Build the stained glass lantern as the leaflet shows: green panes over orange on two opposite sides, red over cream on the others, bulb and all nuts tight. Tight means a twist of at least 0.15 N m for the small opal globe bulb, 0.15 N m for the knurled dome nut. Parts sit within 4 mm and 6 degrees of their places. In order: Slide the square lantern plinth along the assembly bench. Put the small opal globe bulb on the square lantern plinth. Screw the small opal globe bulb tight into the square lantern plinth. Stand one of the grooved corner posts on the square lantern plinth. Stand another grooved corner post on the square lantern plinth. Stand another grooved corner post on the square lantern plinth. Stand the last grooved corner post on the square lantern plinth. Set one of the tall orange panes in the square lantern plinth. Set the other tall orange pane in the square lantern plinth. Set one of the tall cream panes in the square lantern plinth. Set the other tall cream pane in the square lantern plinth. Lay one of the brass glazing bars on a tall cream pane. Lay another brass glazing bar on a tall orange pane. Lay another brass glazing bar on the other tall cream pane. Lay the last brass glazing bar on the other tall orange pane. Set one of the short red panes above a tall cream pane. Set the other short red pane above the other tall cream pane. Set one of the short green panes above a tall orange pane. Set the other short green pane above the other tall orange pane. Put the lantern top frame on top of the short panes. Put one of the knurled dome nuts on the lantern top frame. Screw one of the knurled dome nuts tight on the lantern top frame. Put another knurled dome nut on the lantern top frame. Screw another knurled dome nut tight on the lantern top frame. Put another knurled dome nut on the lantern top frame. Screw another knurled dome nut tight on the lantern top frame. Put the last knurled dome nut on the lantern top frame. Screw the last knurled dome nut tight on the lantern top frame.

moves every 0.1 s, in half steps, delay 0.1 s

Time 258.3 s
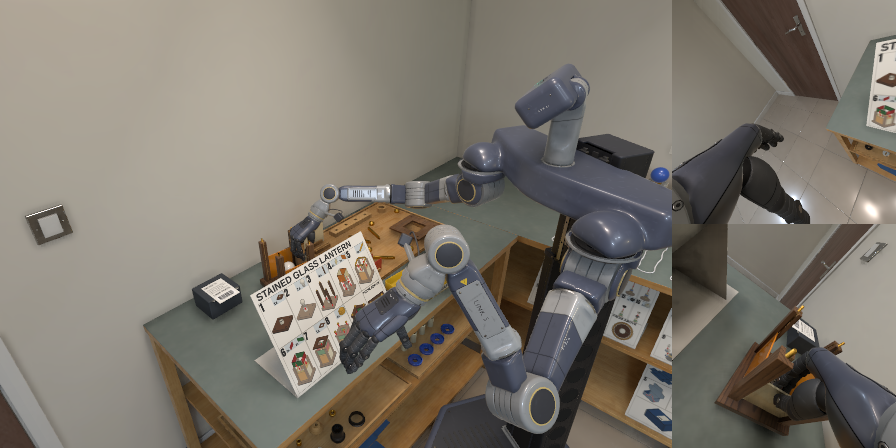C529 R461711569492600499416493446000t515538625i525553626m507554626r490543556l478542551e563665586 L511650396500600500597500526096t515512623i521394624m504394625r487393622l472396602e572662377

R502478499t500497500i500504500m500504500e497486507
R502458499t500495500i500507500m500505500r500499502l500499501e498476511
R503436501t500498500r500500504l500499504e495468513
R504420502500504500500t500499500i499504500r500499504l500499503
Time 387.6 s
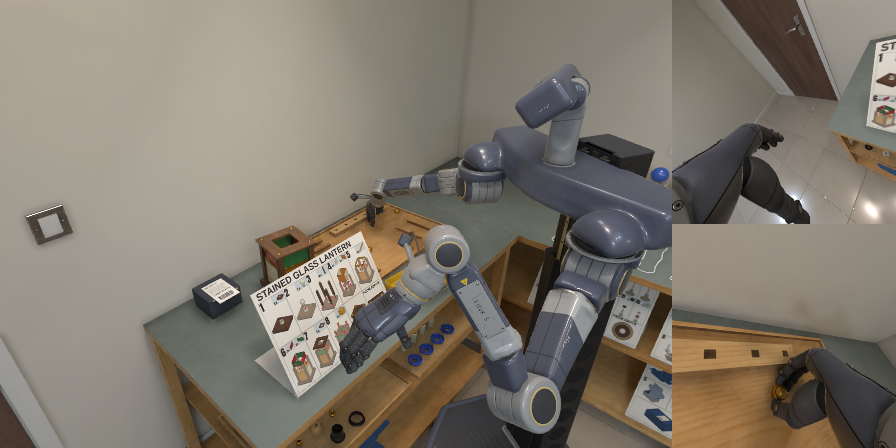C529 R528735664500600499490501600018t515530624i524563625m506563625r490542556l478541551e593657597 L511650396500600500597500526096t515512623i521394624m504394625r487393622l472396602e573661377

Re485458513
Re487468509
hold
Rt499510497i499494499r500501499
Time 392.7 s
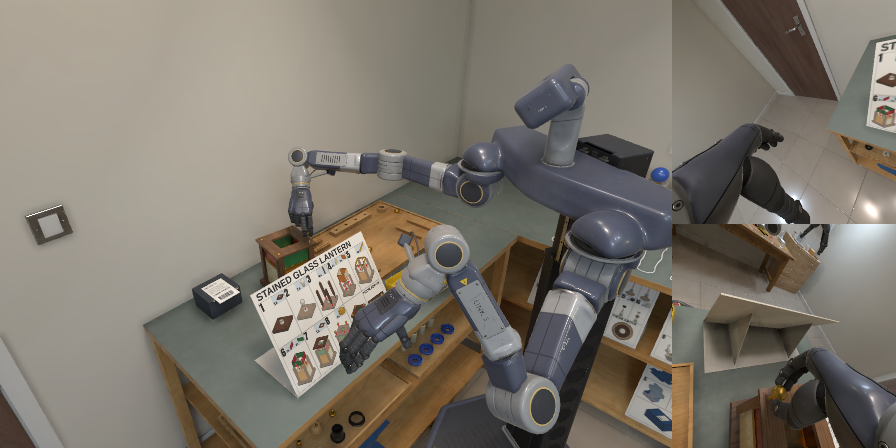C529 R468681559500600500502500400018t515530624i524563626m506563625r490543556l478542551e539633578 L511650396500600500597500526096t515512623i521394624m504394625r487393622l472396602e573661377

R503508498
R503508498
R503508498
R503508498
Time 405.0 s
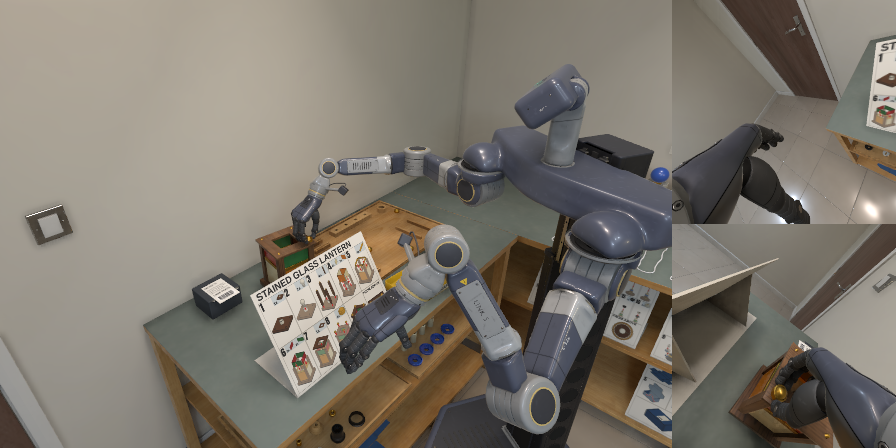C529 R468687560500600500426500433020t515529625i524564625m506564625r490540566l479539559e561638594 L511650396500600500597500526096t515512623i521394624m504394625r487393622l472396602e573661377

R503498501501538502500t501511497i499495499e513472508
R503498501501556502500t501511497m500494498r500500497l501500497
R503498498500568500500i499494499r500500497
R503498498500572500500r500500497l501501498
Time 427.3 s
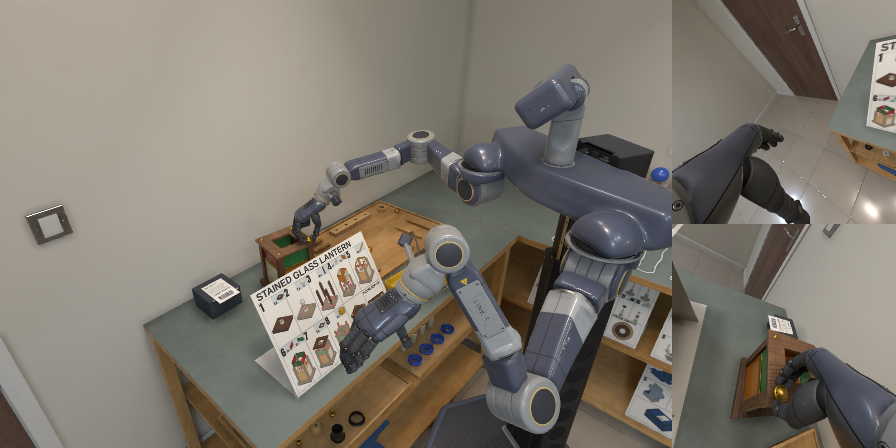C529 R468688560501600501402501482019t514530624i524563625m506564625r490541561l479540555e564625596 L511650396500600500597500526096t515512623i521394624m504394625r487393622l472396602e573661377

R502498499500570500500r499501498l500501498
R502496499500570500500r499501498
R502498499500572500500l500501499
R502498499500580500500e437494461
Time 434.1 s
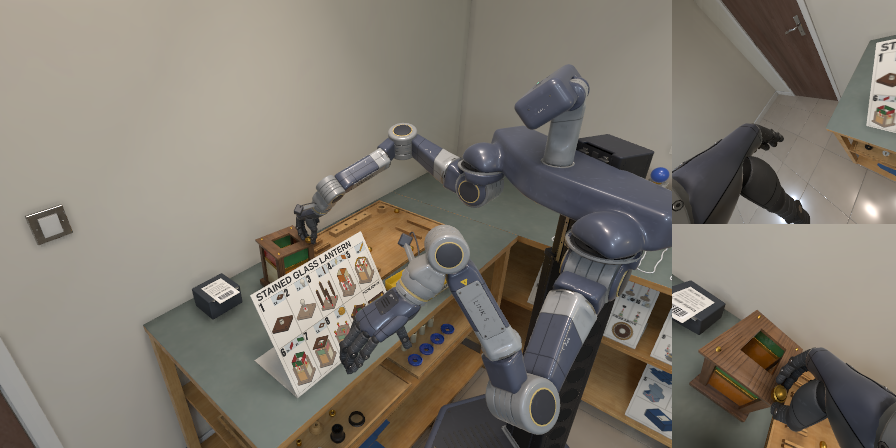C529 R468688560501600500428500569026t514526625i524567625m506567626r490542556l478542551e550617586 L511650396500600500597500526096t515512623i521394624m504394625r487393622l472396602e573662377

R501498497498418501500t501500500l500499504e554514533
R501498497498424501500r500500504l500499503
R500498500498428501500r500500502l500500502
R501498502498430501500r500500502
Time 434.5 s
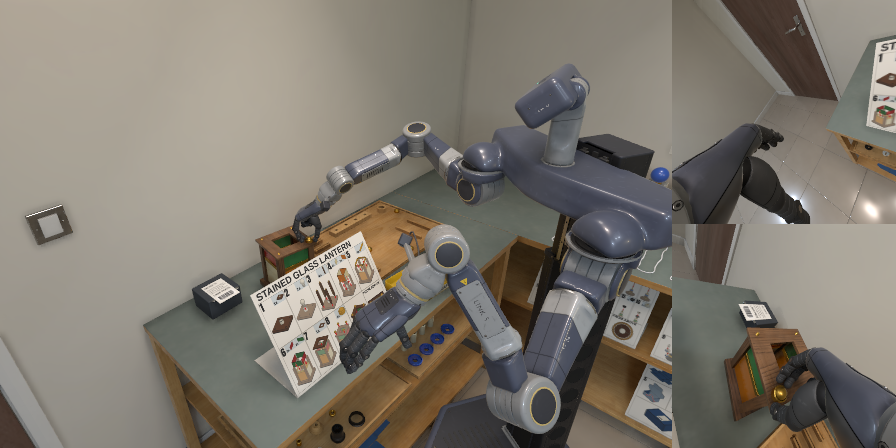C529 R468688559501600501401501512028t515526625i524568625m506569626r490541562l478540555e562619594 L511650396500600500597500526096t515512623i521394624m504394625r487393622l472396602e573661377

R503498501498432501500r500500502l501500502
R502498499498432501500r500500502
R502498499500432500500r500500502l500500502e484572491
R503500498501436502500t500504500i500497500m500496500r500500502l500499502
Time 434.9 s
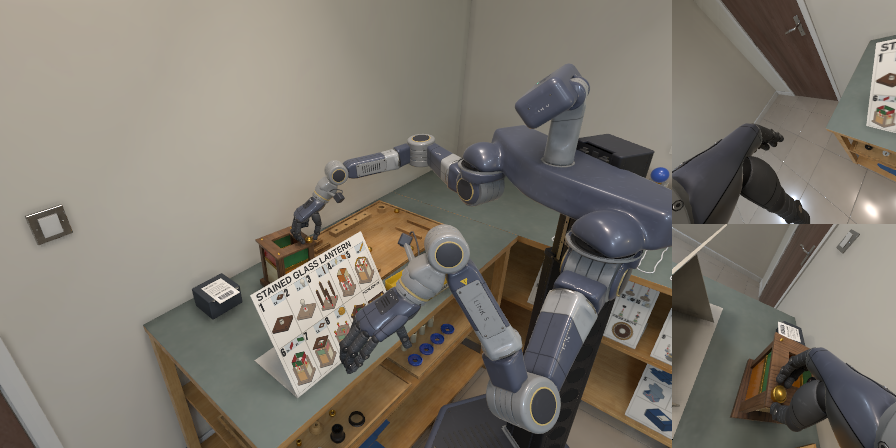C529 R468688560500600500408500461028t515526625i524568625m506569626r490540564l479540557e565631596 L511650396500600500597500526096t515512623i521394624m504394625r487393622l472396602e573661377

R503500498501452502500t500506500i500495500m500494500
R503498498500470500500i500495500
R503498498500490500500t500502499i500499500m500499499
R503498501500506500500t501506498i499499499m500499498r500500498l501501499
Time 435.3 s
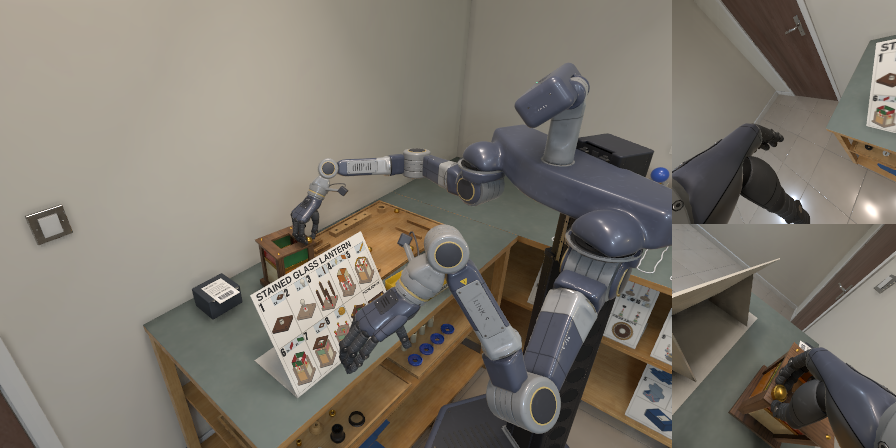C529 R468688559500600500428500431020t515529625i524564626m506564626r490540566l478539559e561640593 L511650396500600500597500526096t515512623i521394624m504394625r487393622l472396602e573661377

R503498501500520500500t501511497i499497499m500497498r500500497l501501497
R502498499500534500500t501511497m500496498e514478510
R502496499500550500500i499495499m500495499r500500497l501500497
R502496499503562501500t501506498i500497499m500496499r500500497
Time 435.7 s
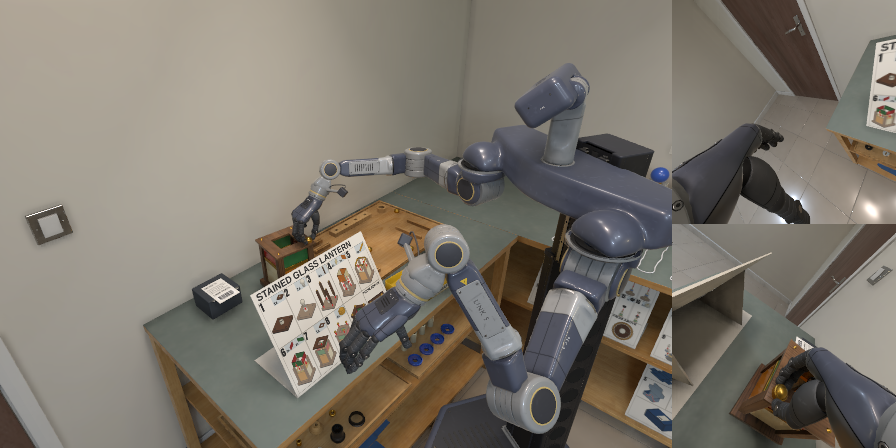C529 R468688559500600499419500441019t515531624i523564625m506564625r490540564l479540557e563638595 L511650396500600500597500526096t515512623i521394624m504394625r487393622l472396602e573662377

R503498498501568502500r500500497l500500498
R502498499500570500500t501507498i500497499r500500497l500500498
R502496499500568500500t501509498i499497499l500500498e484448491
R502496499500562500500t501508498r500501497l500501498
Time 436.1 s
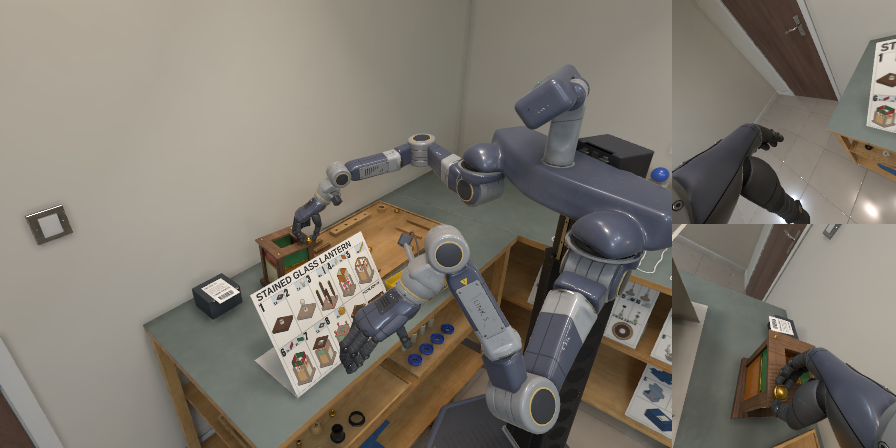C529 R468688560500600500402500481019t514530624i524564625m506564625r490540561l479540555e565628596 L511650396500600500597500526096t515512623i521394624m504394625r487393622l472396602e572661377

R502496499500560500500
R502496499500560500500t502507498l500501499e466482482
R502496499498560501500r499501499l500501499
R502498499500562500500e451490471
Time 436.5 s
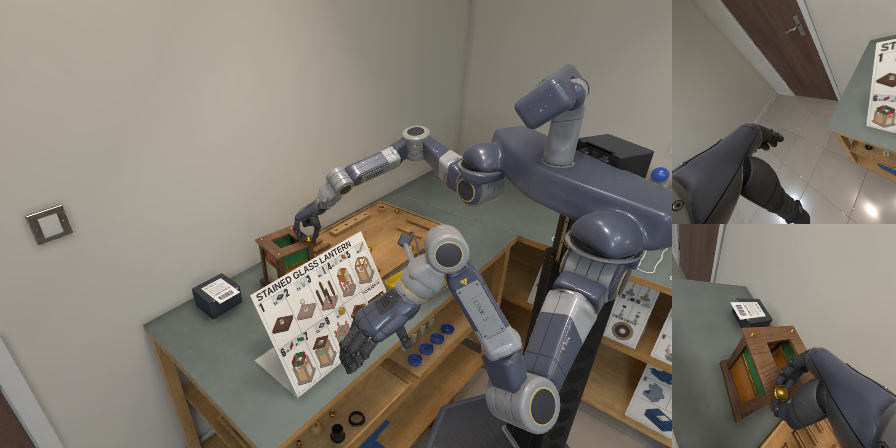C529 R468688560500600500405500533019t514530624i523564625m506564625r490541558l479541552e559621593 L511650396500600500597500526096t515512623i521394624m504394625r487393622l472396602e573661377

R503498498500570500500
R503496498500578500500t501508498r500501499e435496455
R502498499500582500500t501509498i500496499m500496499
R502498499502584499500t502510498m500495499r500501499
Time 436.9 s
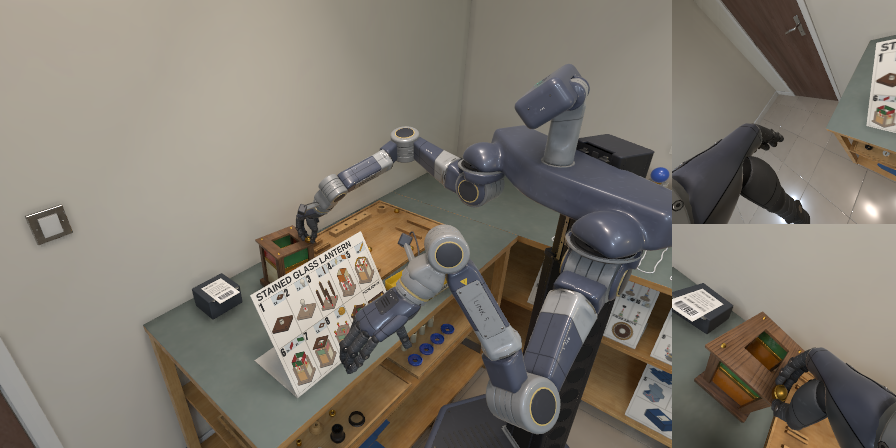C529 R468688560500600499435500576019t515530624i523564625m506564625r490542557l478541552e548620586 L511650396500600500597500526096t515512623i521394624m504394625r487393622l472396602e573661377

R503498498502576499500m500495498e445512448
R503498498500562500500t502511497i499496499
R504498499499544498500t502509498
R504498499499526498500t501507498i499497499m500496498
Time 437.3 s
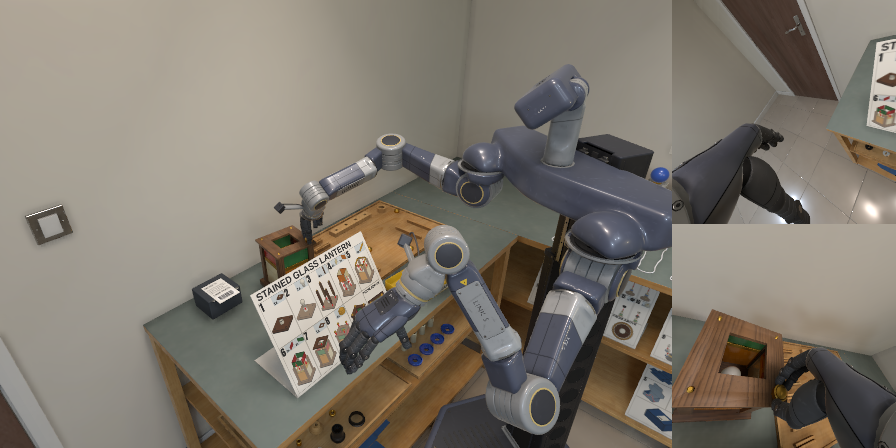C529 R468688559500600500485500599018t515531624i524564625m506564625r490543556l478541551e537623575 L511650396500600500597500526096t515512623i521394624m504394625r487393622l472396602e573662377

R503498501500512500500m500496499
hold
hold
R503498498500494500500t501506499m500497499
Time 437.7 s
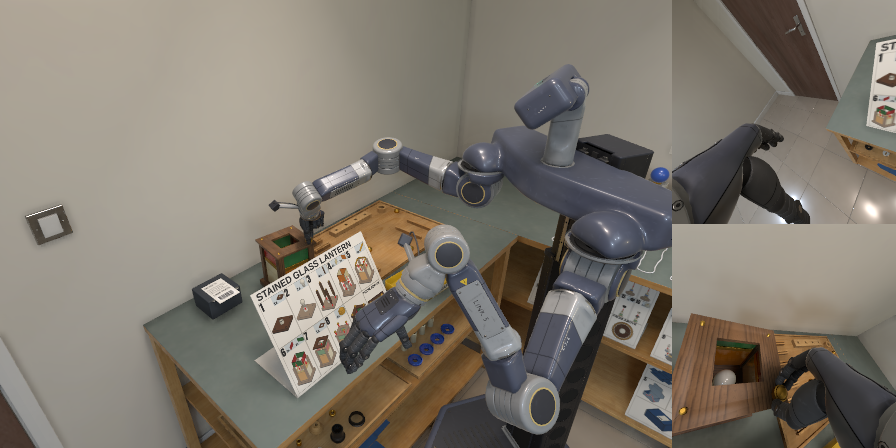C529 R468688560500600500498500600019t515530624i524564625m506564625r490543556l478541551e535624573 L511650396500600500597500526096t515512623i521394624m504394625r487393622l472396602e573662377

R503498498500486500500t500502500i500499500m500499500
R503498501500470500500t500499500i500501500m500501500e517488517
R503498501500450500500t500498500i500502500m500502500
R503498501500426500500t500497500i500503500m500503500e549484546
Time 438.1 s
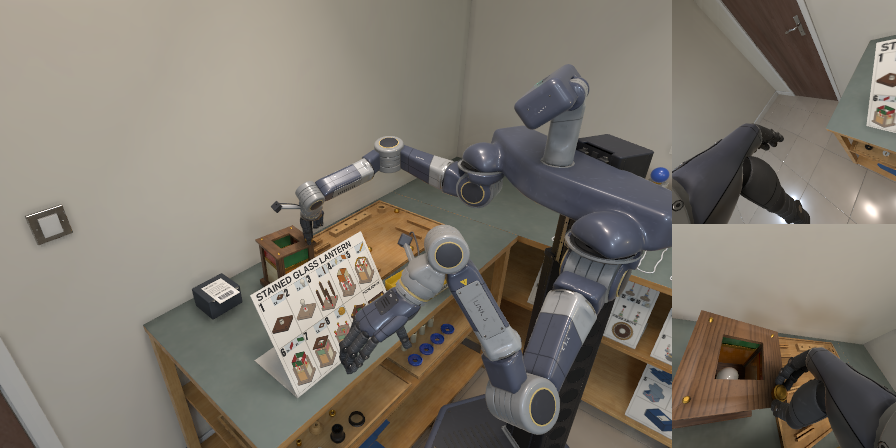C529 R468688559500600500485500599020t515529625i524564625m506564626r490543556l478541551e537622575 L511650396500600500597500526096t515512623i521394624m504394625r487393622l472396602e573661377

R502498499498406501500
R503498501498398501500i500501500m500502500e574494558
R502498499498400501500t500499500r500498502l500499502
R502498499498410501500i500501500r500499504l500499503e563506539
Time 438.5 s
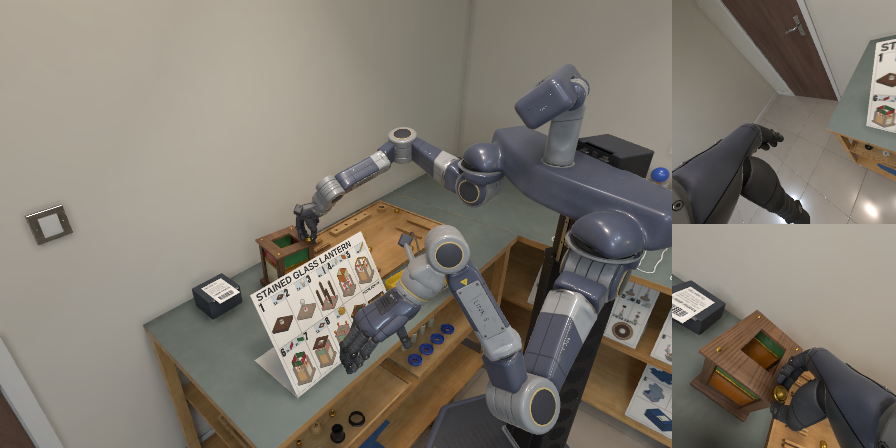C529 R468688560501600500428501569026t515527624i524567625m506567625r490543556l478541551e550620587 L511650396500600500597500526096t515512623i521394624m504394625r487393622l472396602e573661377

R503498498498418501500t500499500
R502498499499422503500r500499506l501499505
R502498499499426503500
R502498499498428501500r500499505l501499504
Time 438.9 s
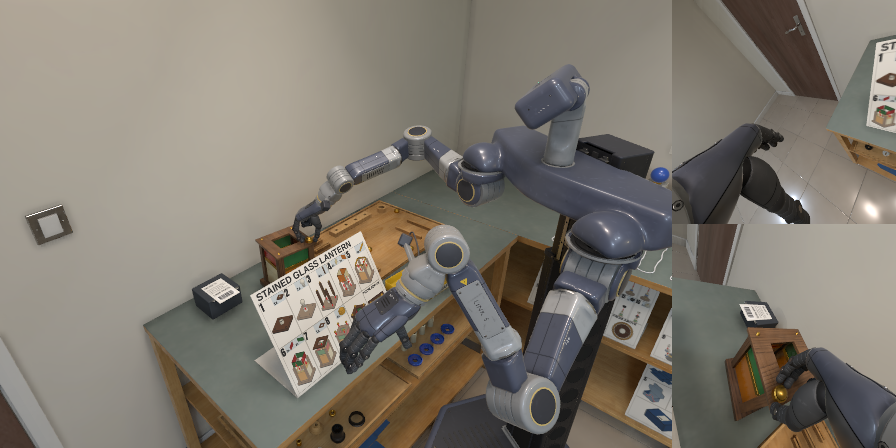C529 R468688559501600500401501511027t515526624i524568625m506568625r490541561l478540555e562623595 L511650396500600500597500526096t515512623i521394624m504394625r487393622l472396602e573662377

R502498499500428500500r500500502l500500502e506546505
R503498501500430500500r500500502
R502498499500432500500l500500501
R502498499498438501500t500505500i500496500m500495500
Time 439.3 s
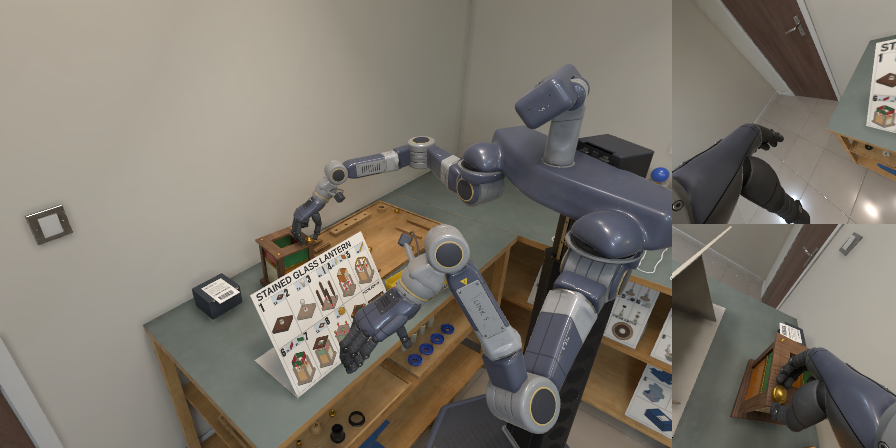C529 R468688559501600500406501465027t515526624i524568625m506568625r490540565l479539559e565633596 L511650396500600500597500526096t515512623i521394624m504394625r487393622l472396602e573661377

R502498499499456503500e478516489
R503498498501474502500t500505500i500496500m500495500
R503498498502492499500t500501499i500501500m500499499
R503498498500508500500t500506498i499499499m500498498r500500499l500500499
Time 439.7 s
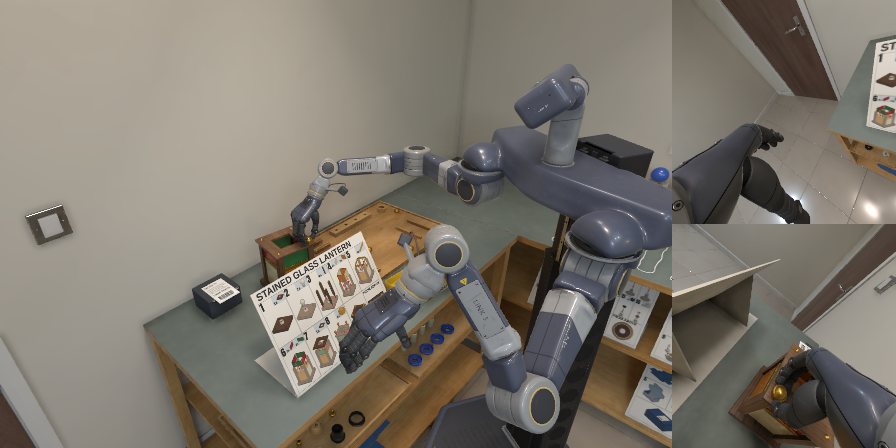C529 R468688559500600500428500431020t515529625i524565625m506564626r490540566l479539560e561638594 L511650396500600500597500526096t515512623i521394624m504394625r487393622l472396602e573661377

R503498501501524502500t501510497i499497499m500496498r500500497l501500497
R503498501500538500500t501511497i499496499m500495498
R502498499500554500500r500500497
R502498499500568500500r500500497l501500497e512448506
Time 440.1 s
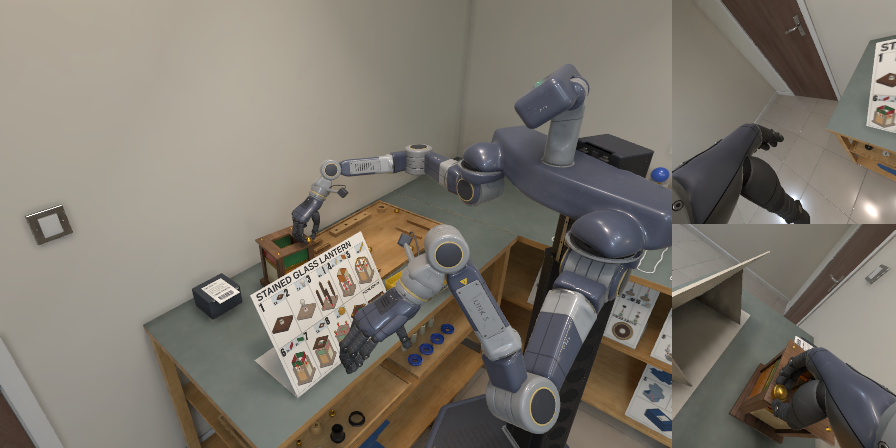C529 R468688559500600500420500440019t515530624i523564625m507564625r490540564l479539558e563636595 L511650396500600500597500526096t515512623i521394624m504394625r487393622l472396602e573661377

R503496498500572500500
R503498498500572500500i500496499r500500497e488456494
R501498497500570500500r500500497l500500498e479482490
R502496499500570500500
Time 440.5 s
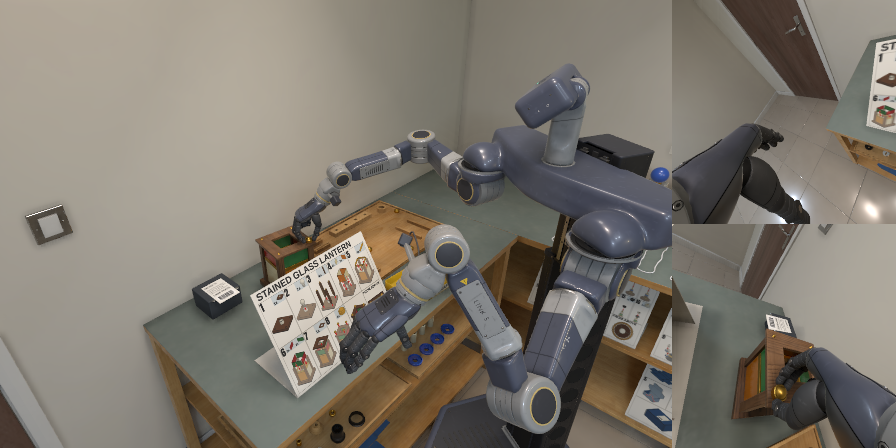C529 R468688559500600500400500492018t515531624i523564625m507564625r490540561l480539555e565625596 L511650396500600500597500526096t515512623i521394624m504394625r487393622l472396602e573662377

R502498499500570500500
R502498499500570500500r500501498l500501498e453482474
R502496499500576500500
R502496499500586500500
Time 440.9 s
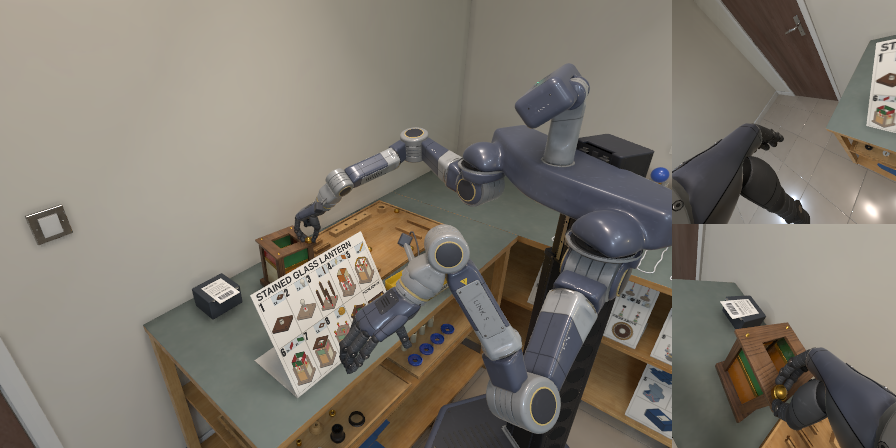C529 R468688559500600499410500543018t514530624i524564625m507564625r490540558l479540553e557622592 L511650396500600500597500526096t515512623i521394624m504394625r487393622l472396602e573662377

R502498499502592499500r499501499l500501499e425502448
R502498499502596499500
R503498498502588499500e432496437
R504498499499572498500t504510498r500502499l500501500
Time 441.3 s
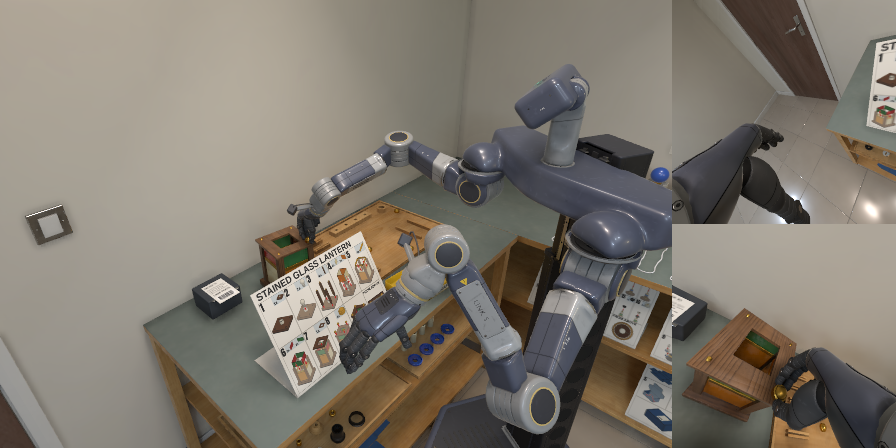C529 R468688560499600500457500590018t513530624i524563625m507564625r490541557l478541551e543623581 L511650396500600500597500526096t515512623i521394624m504394625r487393622l472396602e573661377

R504498499499550498500
R504498499499532498500
R503498501500516500500
hold
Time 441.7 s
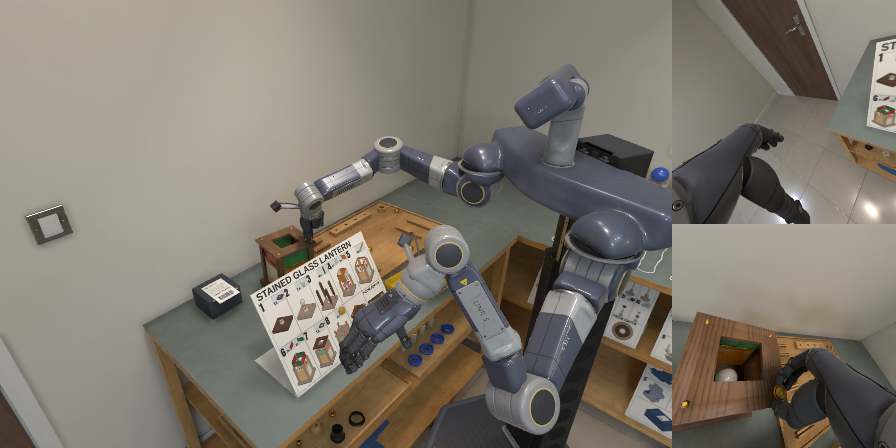C529 R468688559500600500496500600018t515531624i524564625m507564625r490543556l478542551e535623573 L511650396500600500597500526096t515512623i521394624m504394625r487393622l472396602e573661377

hold
R503498501500494500500t502506498i499497499m499497499
R503498501500486500500t500501500i500499500m500499500
R503498501500470500500t500499500i500501500m500501500e516486516
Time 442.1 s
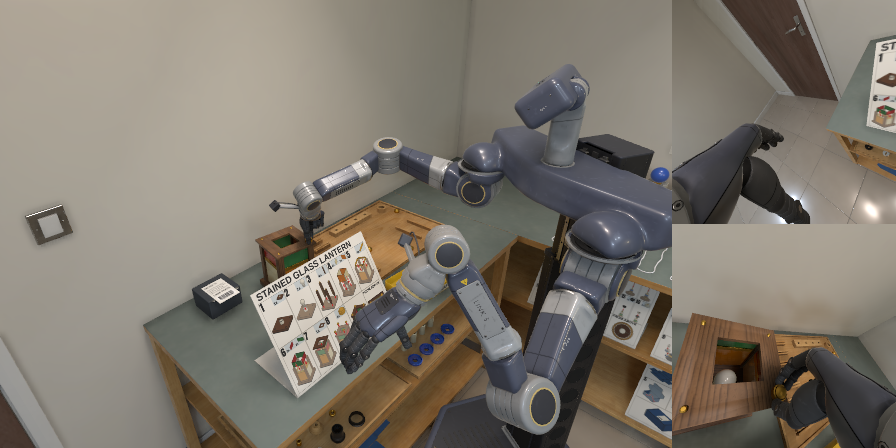C529 R468688559500600500497500600018t515531624i524564625m507564625r490543556l478542551e535624573 L511650396500600500597500526096t515512623i521394624m504394625r487393622l472396602e573661377

R502498499500450500500t500498500i500503500m501503500
R502498499500426500500t500498500i500503500m500503500
R503498501500408500500e562488554
R503498501500402500500t500499500i500499500m500501500
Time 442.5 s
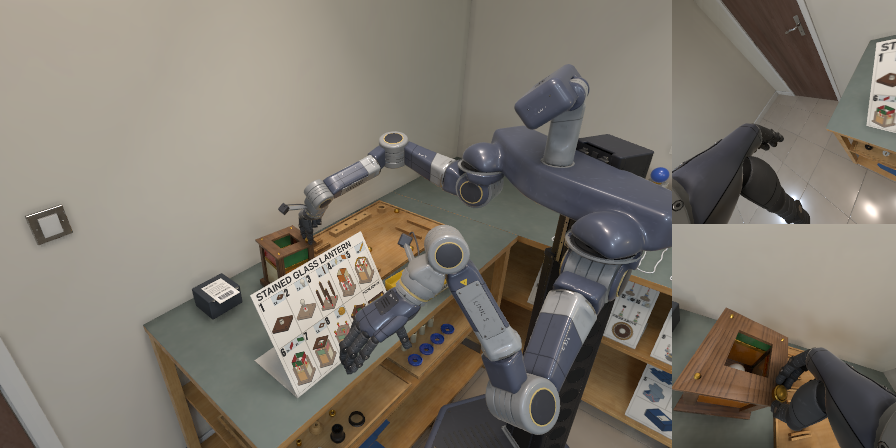C529 R468688559500600500459500591024t515528624i524566625m507566625r490543556l478542551e542621580 L511650396500600500597500526096t515512623i521394624m504394625r487393622l472396602e573662377

R504498499498402501500i500499500e574498551
R503498498498410501500
R502498499498418501500t500499500r500499501l500499501
R502498499498422501500i500501500r500499502l500500503e543520524
